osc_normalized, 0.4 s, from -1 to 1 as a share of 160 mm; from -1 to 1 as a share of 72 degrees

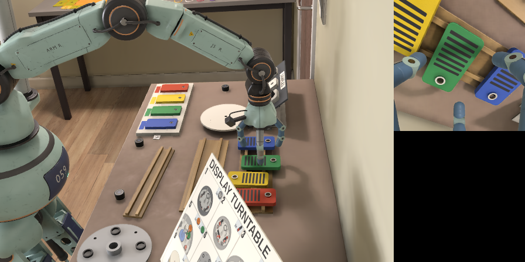R 640 104 58, 0 0 -100, 1 100 0, 94, tips 0 -55 147, 48 27 147, -48 27 147. Base. Camera 659 -982 803, -15 84 -53, 99 12 -10

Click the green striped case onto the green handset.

[-0.003, -0.004, -0.156, 0.000, 0.000, 0.000, -0.33, 0.000, 0.000, 0.000, 0.000, 0.000, 0.000, 0.000, 0.000, 0.000, 0.000, 0.000, 0.000]
